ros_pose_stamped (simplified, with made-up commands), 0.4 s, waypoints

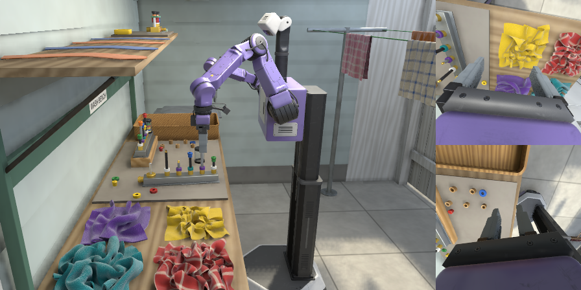R 382 -431 273, 0 0 -100, -95 -32 0, 33. L 406 425 291, 0 0 -100, 0 100 0, 94. Base. Camera 362 1719 749, -1 -94 -33, -100 1 0
right_pose: {position: {x: 0.3817, y: -0.4312, z: 0.2728}, orientation: {x: 0.812, y: -0.584, z: -0.001, w: 0.001}}
right_gripper: {position: 0.0331}
left_pose: {position: {x: 0.4061, y: 0.4249, z: 0.2912}, orientation: {x: 0.000, y: 1.000, z: 0.000, w: 0.000}}
left_gripper: {position: 0.0940}
base: {forward: 0.0000, left: 0.0000, turn_left: 0.000}

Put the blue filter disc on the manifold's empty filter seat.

right_pose: {position: {x: 0.3805, y: -0.4319, z: 0.2727}, orientation: {x: 0.812, y: -0.584, z: -0.001, w: 0.000}}
left_pose: {position: {x: 0.4062, y: 0.4236, z: 0.2912}, orientation: {x: 0.000, y: 1.000, z: 0.000, w: 0.000}}
base: {forward: -0.0001, left: 0.0000, turn_left: -0.239}
